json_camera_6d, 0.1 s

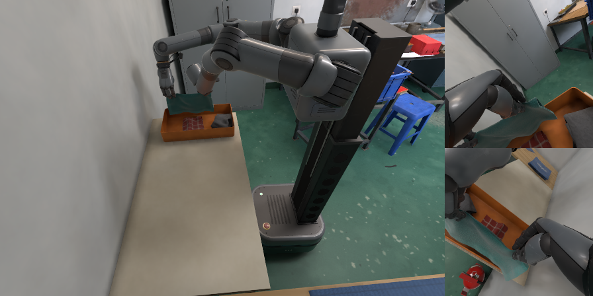R -260 -282 1135, 4 52 85, 7 85 -53, 0, tips 15 38 124, 24 54 125, 6 56 126, -13 48 121. L -96 -301 1138, 4 53 85, 7 84 -53, 0, tips 14 -37 124, 24 -52 125, 6 -53 125, -13 -47 121. Base. Camera 780, -4 -70 -71
{"right": {"position": [-0.260, -0.282, 1.135], "rotation": [0.997, -0.083, 0.003, 0.072, 0.848, -0.526], "gripper": 0.000, "thumb": [0.015, 0.038, 0.124], "index": [0.024, 0.054, 0.125], "middle": [0.006, 0.056, 0.126], "ring": [-0.013, 0.048, 0.121]}, "left": {"position": [-0.096, -0.301, 1.138], "rotation": [0.997, -0.076, 0.006, 0.067, 0.843, -0.533], "gripper": 0.000, "thumb": [0.014, -0.037, 0.124], "index": [0.024, -0.052, 0.125], "middle": [0.006, -0.053, 0.125], "ring": [-0.013, -0.047, 0.121]}, "base": [0.000, 0.000, 0.000]}

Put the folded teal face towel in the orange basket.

{"right": {"position": [-0.260, -0.280, 1.158], "rotation": [0.997, -0.081, 0.004, 0.073, 0.881, -0.468], "gripper": 0.000, "thumb": [0.022, 0.077, 0.105], "index": [0.022, 0.034, 0.115], "middle": [0.006, 0.042, 0.119], "ring": [-0.013, 0.048, 0.121]}, "left": {"position": [-0.098, -0.297, 1.161], "rotation": [0.997, -0.073, 0.009, 0.069, 0.877, -0.475], "gripper": 0.000, "thumb": [0.022, -0.075, 0.105], "index": [0.022, -0.029, 0.114], "middle": [0.006, -0.041, 0.119], "ring": [-0.013, -0.047, 0.121]}, "base": [0.000, 0.000, 0.000]}
